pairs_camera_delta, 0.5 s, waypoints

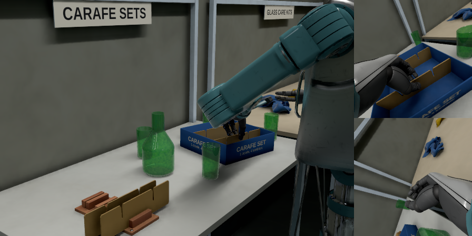R 422 -98 1678, -99 -10 9, 8 11 99, 16, tips 15 31 124, 21 62 126, 4 63 126. L 219 63 1472, 21 85 48, 57 30 -77, 14, tips 15 -32 124, 21 -61 125, 4 -61 125. Base. Camera 506, 1 -97 -26

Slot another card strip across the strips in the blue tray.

R: position x=+0 y=+0 z=+0 thumb thumb_x=+0 thumb_y=+0 thumb_z=+0 index index_x=+0 index_y=+0 index_z=+0 middle middle_x=+0 middle_y=+0 middle_z=+0 | L: position x=-15 y=-45 z=-35 rotation rx=-3.4 ry=-2.5 rz=+2.3 grip=-2 thumb thumb_x=+0 thumb_y=-2 thumb_z=+0 index index_x=+0 index_y=+1 index_z=+0 middle middle_x=+0 middle_y=+1 middle_z=+0 | base forward=+0 left=+0 turn_left=+0.0
